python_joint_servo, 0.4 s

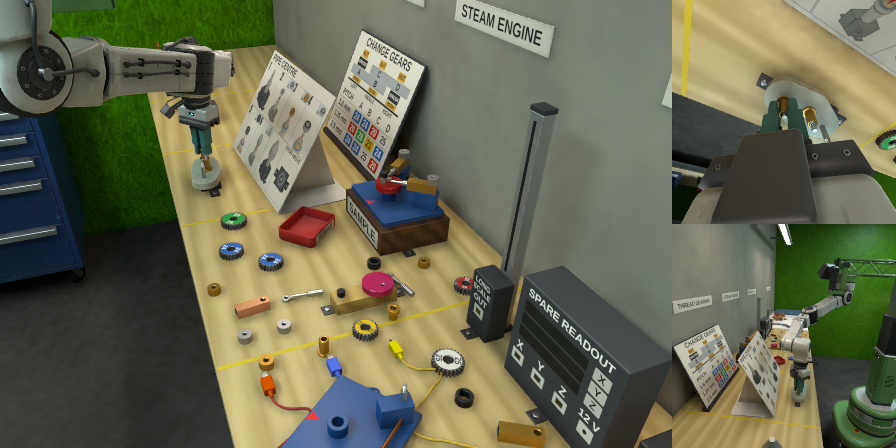R joints -43 73 -90 34 -100 76 -142, 604 586 66, 0 0 -100, 65 -76 0, 15. Torso joints 528. Base. Camera 477 -788 683, 29 79 -54, 94 -34 0
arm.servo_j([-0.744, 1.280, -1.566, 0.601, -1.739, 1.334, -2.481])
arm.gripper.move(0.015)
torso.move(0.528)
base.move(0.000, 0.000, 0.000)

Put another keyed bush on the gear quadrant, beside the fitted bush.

arm.servo_j([-0.755, 1.268, -1.567, 0.574, -1.740, 1.319, -2.496])
arm.gripper.move(0.030)
